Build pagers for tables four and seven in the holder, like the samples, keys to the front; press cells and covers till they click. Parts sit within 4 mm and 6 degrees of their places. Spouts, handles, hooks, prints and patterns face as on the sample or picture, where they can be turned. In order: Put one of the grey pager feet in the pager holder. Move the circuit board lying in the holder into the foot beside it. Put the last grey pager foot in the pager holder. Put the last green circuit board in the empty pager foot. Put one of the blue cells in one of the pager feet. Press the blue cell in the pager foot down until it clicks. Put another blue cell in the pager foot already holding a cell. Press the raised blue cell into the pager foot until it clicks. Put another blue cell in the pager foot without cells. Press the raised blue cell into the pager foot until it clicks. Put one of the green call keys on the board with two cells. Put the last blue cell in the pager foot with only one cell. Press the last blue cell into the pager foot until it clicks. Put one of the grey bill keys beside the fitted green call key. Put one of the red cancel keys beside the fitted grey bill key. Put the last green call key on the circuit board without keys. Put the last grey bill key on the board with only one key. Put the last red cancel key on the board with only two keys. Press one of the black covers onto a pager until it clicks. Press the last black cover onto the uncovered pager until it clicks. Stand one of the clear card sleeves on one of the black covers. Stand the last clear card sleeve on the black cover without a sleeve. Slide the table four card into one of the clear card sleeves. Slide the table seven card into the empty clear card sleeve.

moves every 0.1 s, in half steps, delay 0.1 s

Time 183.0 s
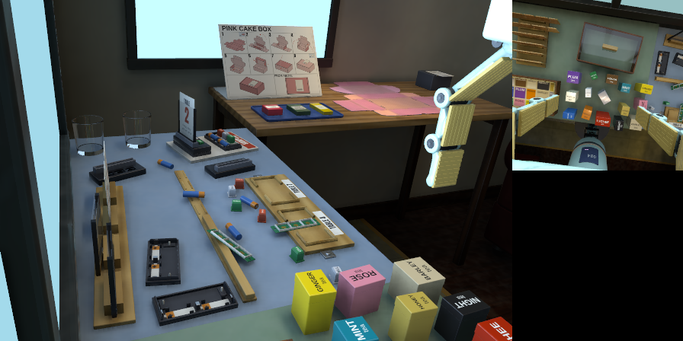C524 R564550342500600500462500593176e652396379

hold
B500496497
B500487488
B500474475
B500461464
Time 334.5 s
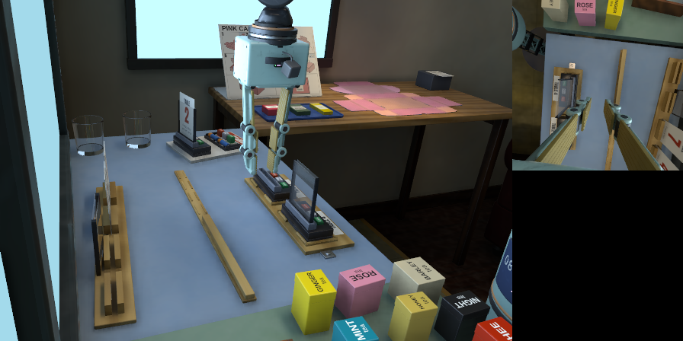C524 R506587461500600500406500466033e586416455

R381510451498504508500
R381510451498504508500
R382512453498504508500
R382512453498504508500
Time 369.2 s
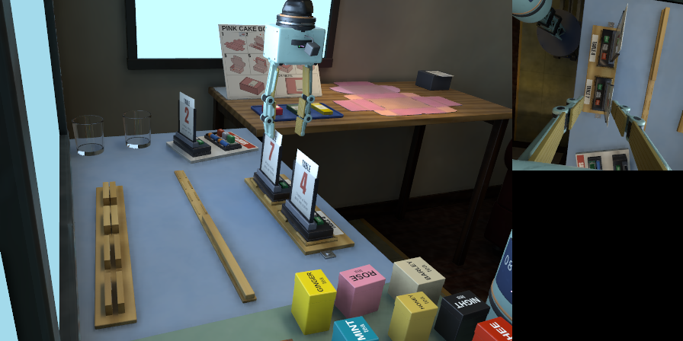C524 R524586518500600500407500463070e596414485

R496500498
R497500499
hold
hold
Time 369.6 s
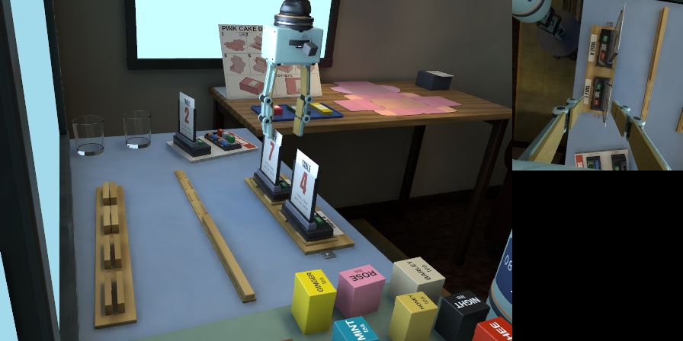C524 R523586517500600500407500463070e596415485

R500488500
R500474500
R502460499
R503452501
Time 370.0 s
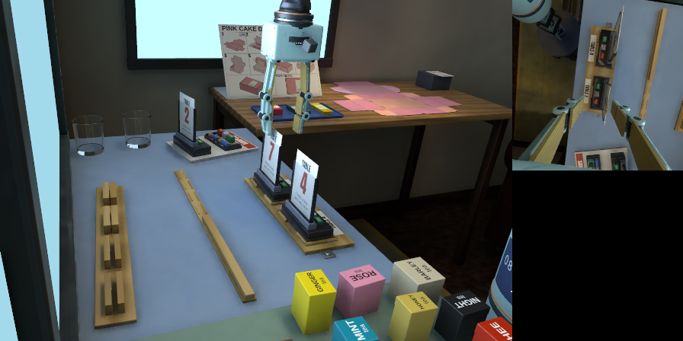C524 R523584517500600500407500463070e597414484

R512450505
R521454509
R532464511
R536472514
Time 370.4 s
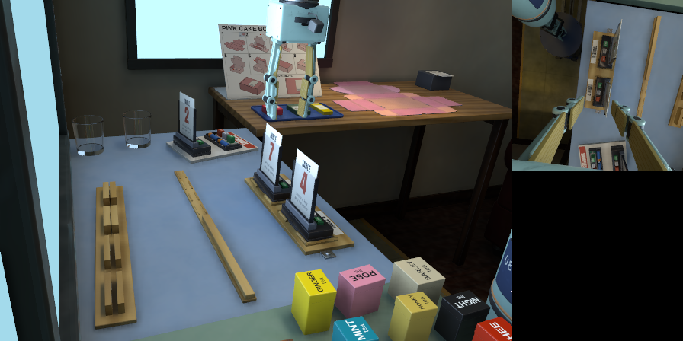C524 R525573518500600500407500463070e605409482

R533482513
R525490511
R513496506
hold
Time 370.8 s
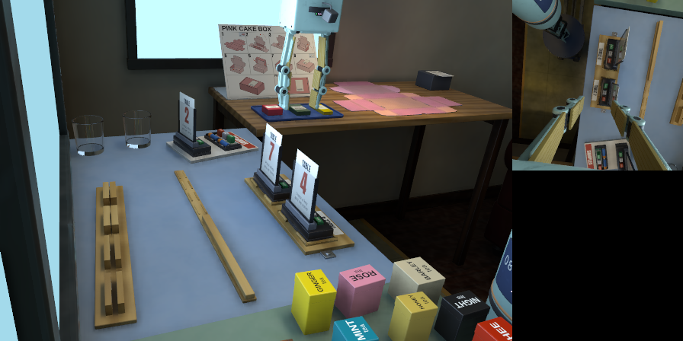C524 R532569521499600500407499463070e612406481

hold
hold
hold
hold
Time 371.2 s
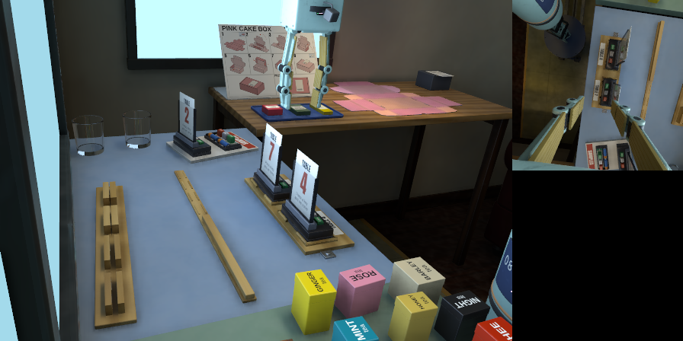C524 R533568521500600500407500463070e612406482

hold
hold
hold
hold
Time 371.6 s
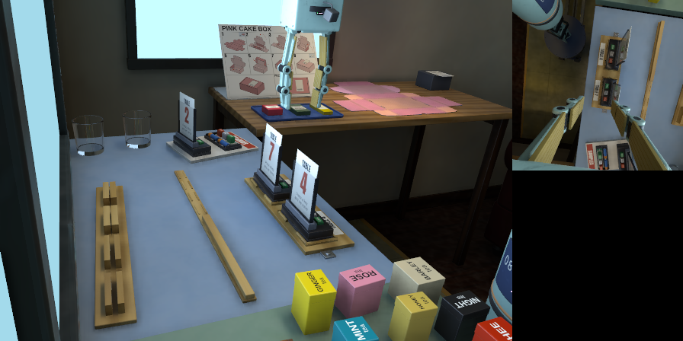C524 R532568521500600500407500463070e612406482

hold
hold
hold
hold
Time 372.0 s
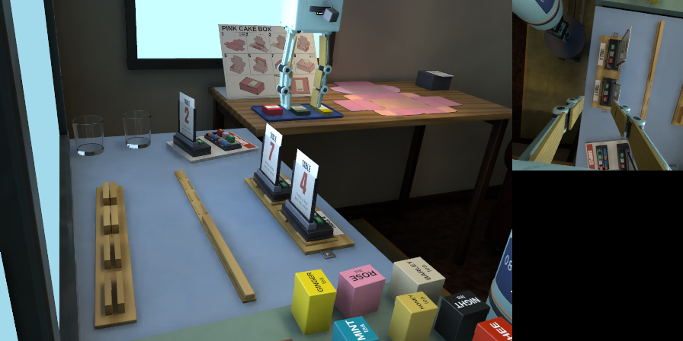C524 R532568521500600500407500463070e612406482

done
